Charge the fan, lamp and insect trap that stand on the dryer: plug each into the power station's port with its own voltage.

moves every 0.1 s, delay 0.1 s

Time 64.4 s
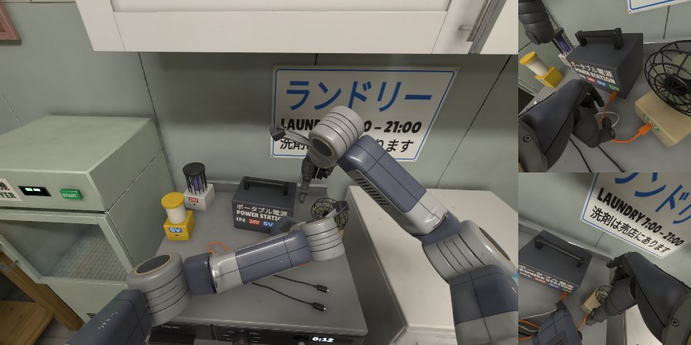C535 R529589365488599506530498595072t515488623i516605624m506544575r490541567l478539561e585581306 L523630352521595522564504424013t517473606i517434608m507456574r490460566l479461560e455597300

Rl501500498 Lt500512514i499484515m499497521r500502512l500501504
Lt500525518i500470516m498476542r498488540l500499526
Lt499533512i503467508m498452543r495456553l497477546
Lt500527504i505479502m499443528r496433539l493446541
Lt498515499i504491499m500460509r499450516l493440517
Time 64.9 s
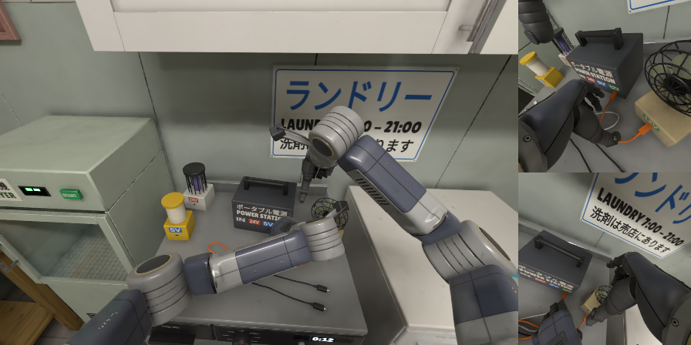C535 R529589365488599506530498595072t515488623i516605624m506544575r490540566l479539560e585581306 L523630352521595522564504424086t517506624i519397624m504413625r486422622l476439607e455597300

Lt498506499i502497500m500480501r501473500l496461498
Lt498502499r501491499l499482494
Ll500492496
B500501500
B500507499
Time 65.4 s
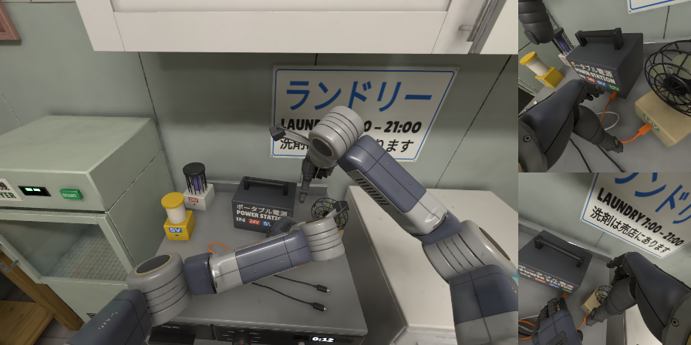C535 R529589365488599506530498595072t515488623i516605624m506544575r490540566l479539560e585581306 L523630352520595522564504424096t515512623i521396625m504394626r487394622l472397603e455597300

B499516497
B498526495
B498536493
B498545492
B498552491
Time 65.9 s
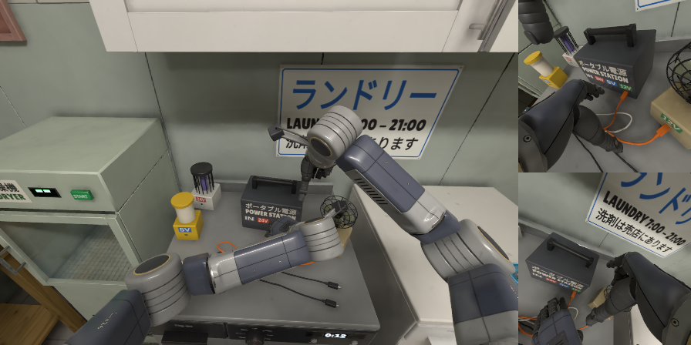C535 R528589365488599506530498595072t515488623i516605624m506544575r490540566l479539560e584581306 L522630352520595522564504424096t515512623i521396625m504394626r487394622l472396602e454597300

B498558490
B498563488
B497566487
B497567488
L499499498 B497567488
